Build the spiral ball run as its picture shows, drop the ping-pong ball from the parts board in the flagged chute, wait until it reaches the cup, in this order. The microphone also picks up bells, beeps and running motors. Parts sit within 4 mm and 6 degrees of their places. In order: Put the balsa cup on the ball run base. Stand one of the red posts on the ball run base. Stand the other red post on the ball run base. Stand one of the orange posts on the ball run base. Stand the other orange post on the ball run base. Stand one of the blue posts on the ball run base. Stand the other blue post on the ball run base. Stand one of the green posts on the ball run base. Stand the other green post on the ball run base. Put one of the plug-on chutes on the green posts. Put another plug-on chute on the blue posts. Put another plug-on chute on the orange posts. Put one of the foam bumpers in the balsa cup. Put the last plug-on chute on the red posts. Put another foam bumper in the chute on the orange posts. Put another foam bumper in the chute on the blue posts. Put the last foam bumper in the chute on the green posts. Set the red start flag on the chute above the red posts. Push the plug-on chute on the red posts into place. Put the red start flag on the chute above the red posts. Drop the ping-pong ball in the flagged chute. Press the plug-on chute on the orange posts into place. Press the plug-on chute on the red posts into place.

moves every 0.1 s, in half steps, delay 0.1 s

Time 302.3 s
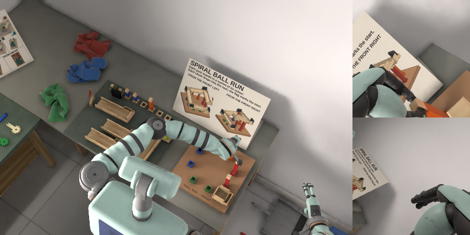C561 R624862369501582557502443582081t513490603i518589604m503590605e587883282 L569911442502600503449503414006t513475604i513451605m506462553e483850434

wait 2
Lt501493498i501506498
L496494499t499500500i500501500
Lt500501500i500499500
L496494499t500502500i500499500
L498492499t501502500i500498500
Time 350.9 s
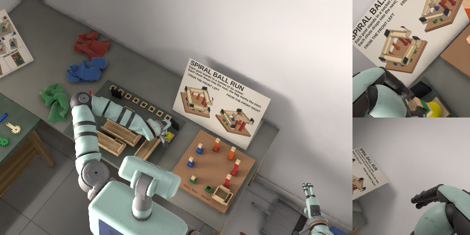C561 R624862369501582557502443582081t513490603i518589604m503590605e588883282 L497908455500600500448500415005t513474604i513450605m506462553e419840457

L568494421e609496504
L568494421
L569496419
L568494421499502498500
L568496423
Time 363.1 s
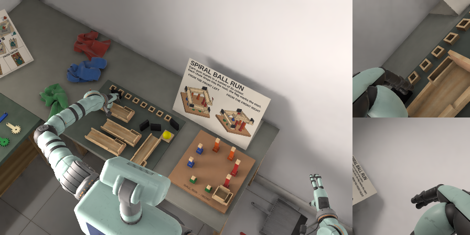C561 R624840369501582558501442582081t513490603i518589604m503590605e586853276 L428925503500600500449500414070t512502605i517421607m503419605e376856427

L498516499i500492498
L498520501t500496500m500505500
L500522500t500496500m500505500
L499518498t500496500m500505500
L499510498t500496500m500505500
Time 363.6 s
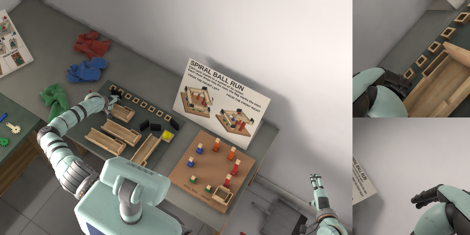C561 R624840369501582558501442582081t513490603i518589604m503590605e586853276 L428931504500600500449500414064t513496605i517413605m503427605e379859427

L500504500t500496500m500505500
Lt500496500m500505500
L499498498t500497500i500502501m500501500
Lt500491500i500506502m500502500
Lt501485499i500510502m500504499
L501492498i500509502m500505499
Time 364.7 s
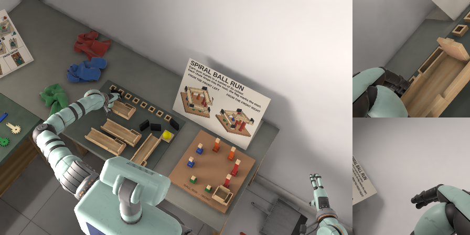C561 R624840369501582558501442582081t513490603i518589604m503590605e586853276 L431918500500600500440500420052t514491605i517425607m503427606e374850427

L541460463498538499500
L541470463498538499500
R498496499 L541478463499538498500
L539482463499536498500
L541484463500536500500
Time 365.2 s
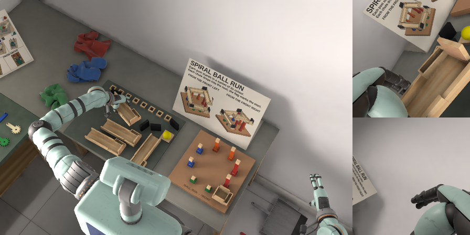C561 R624840369501582558501442582081t513490603i518589604m503590605e586853276 L442910490500600500416500445052t514491605i517425607m504428606e373848428

L541486463500538500500
L539490463498538499500
L539492463498536499500
L539494463500536500500
L539494463500536500500t498487498m500511498
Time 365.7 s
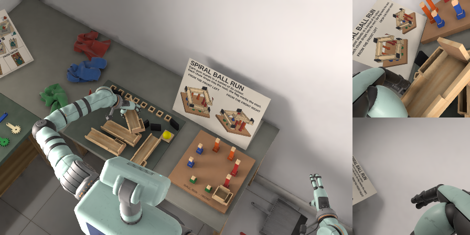C561 R624840369501582558501442582081t513490603i518589604m503590605e586853276 L453907480500600500402500478052t514491605i517425607m504428606e377850430

L539494463498536499500
L539494463498536499500
L538494465501536498500
L538494465500536500500
L539496463500536500500
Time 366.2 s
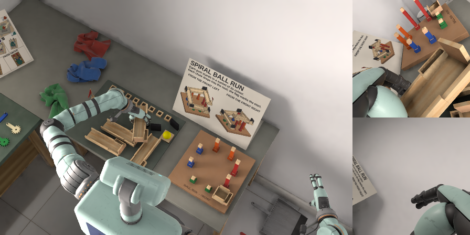C561 R624840369501582558501442582081t513490603i518589604m503590605e586853276 L464907470500600500401500513052t512491604i517425607m503428605e384854434

L541494463500536500500
L539494463498536499500
L538494465498536499500
L538496465500536500500
L539494463500536500500
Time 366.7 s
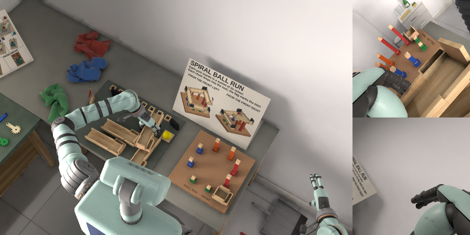C561 R624840369501582558502442582081t513490603i518589604m503590605e586853276 L476906460500600500411500547052t512491604i517425607m503428605e395857438

L539494463500536500500
L538494465500536500500
L538494465498536499500
L539496463498536499500
L539496463500536500500
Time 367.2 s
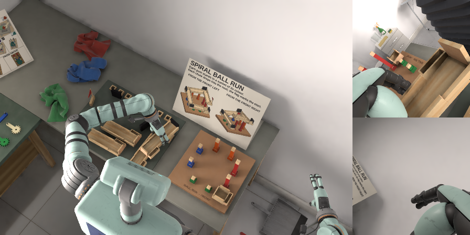C561 R624840369501582558502442582081t513490603i518589604m503590605e586853276 L487905450500600500433500574052t512491604i517425607m503428605e409858441

L539494463500536500500
L537494462500536500500
L536494464501536498500
L538494465501534498500
L539494463500534500500
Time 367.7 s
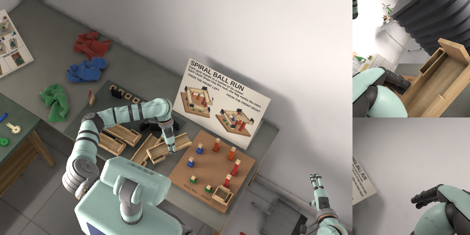C561 R624840369501582558502442582081t513490603i518589604m503590605e586853276 L498905439500600500463500593052t512491604i517425607m503428605e424859443

L538494465500536500500
L538496465500536500500
L536498464500536500500
L537496462500536500500
L537496462501536498500
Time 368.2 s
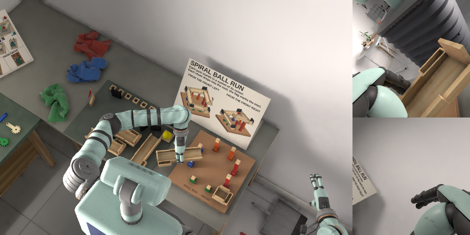C561 R624840369501582558502442582081t513490603i518589604m503590605e586853276 L509904429499600500497500600052t512491604i517425607m503428605e443857441

L538498465501536498500
L538500465500536500500
L537502462500536500500
L537504462501536498500
L538510465501536498500
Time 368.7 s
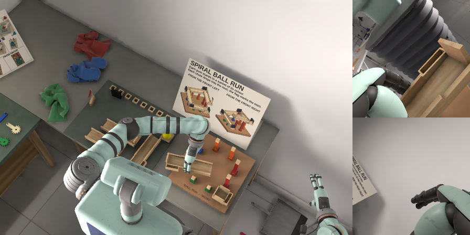C561 R624840369501582558502442582081t513490603i518589604m503590605e586853276 L520905419499600499532501595052t512491604i517425607m503428605e461855433

L536518466502534501500
L523530475502524501500
L512538487501512498500
L502526494501504498500
hold
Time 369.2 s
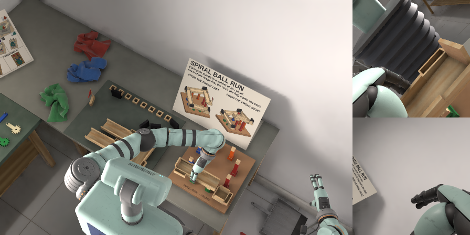C561 R624840369501582558502442582081t513490603i518589604m503590605e586853276 L528914412499600499553501585052t512491604i517425607m503428605e473857423

hold
hold
hold
hold
hold
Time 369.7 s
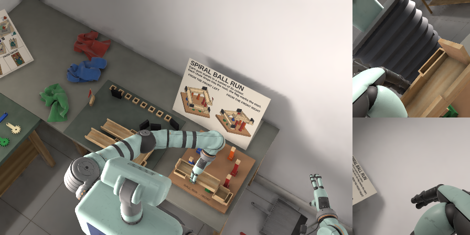C561 R624840369501582558502442582081t513490603i518589604m503590605e586853276 L528914412499600500553500585052t512491604i517425607m503428605e472857423

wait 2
L499500498499506502500
L501502496500510506500
L501500496
L499500498
L496506499
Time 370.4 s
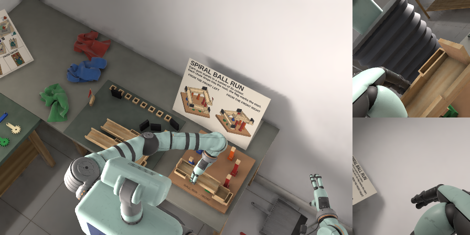C561 R624840369501582558502442582081t513490603i518589604m503590605e586853276 L528915412496600500556502583052t512491604i517425607m503428605e476856420

L496512499
L496512499
L498512499500500500500
L499514502496500501500
L499514504493500504500
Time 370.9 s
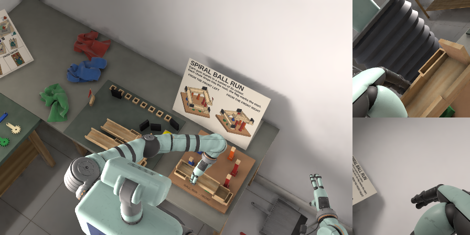C561 R624840369501582558501442582081t513490603i518589604m503590605e586853276 L528919412496600499556503583052t512491604i517425607m503428605e478857416

L498506501
hold
hold
hold
L496498499
